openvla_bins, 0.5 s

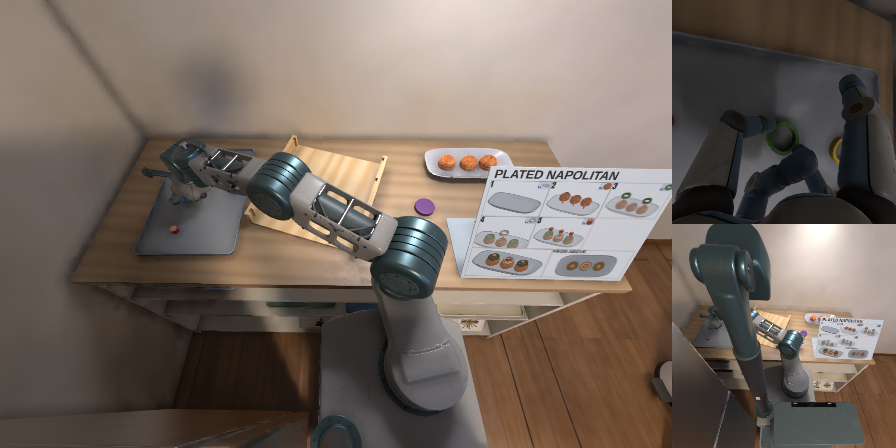R -444 -98 862, -37 20 91, 66 -64 41, 40, tips 0 -29 158, 100 0 155, 0 31 159, 24 0 99. Base. Head 0 58. Camera 698, 0 -54 -84

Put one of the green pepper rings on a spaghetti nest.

128 128 128 128 128 128 33 128 137 124 128 128 128 128 115 122 128 128 128 128 128 128 128 128
